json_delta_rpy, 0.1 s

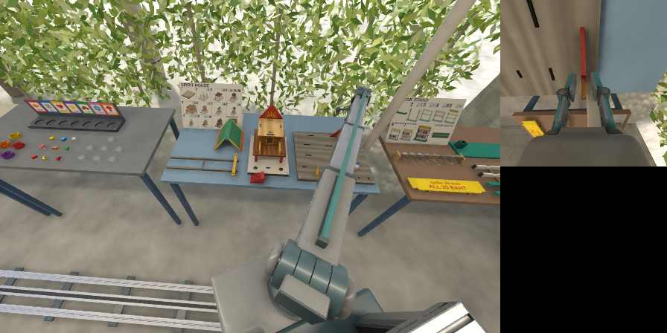R 718 -761 92, 0 0 -100, 91 -41 0, 26. Base. Camera 25 144 909, 58 -21 -79, -34 -94 0

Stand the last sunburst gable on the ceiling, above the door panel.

{"arm": {"position": {"x": 0.1, "y": 0.0, "z": -4.4}}}
